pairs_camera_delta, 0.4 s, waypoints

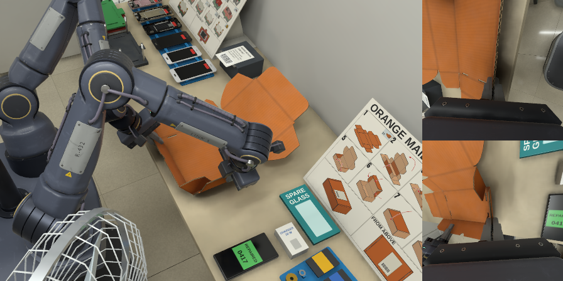R 46 90 1049, -19 37 91, 41 87 -27, 2. L -158 3 1231, 46 38 80, -77 63 14, 3. Base. Camera 977, 3 -65 -76

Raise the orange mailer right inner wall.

R: position x=+1 y=+0 z=-1 rotation rx=-0.1 ry=+0.3 rz=-0.3 grip=+28 | L: position x=-1 y=+1 z=+2 rotation rx=+0.4 ry=-0.7 rz=+0.2 grip=-3 | base forward=+0 left=+0 turn_left=+0.0
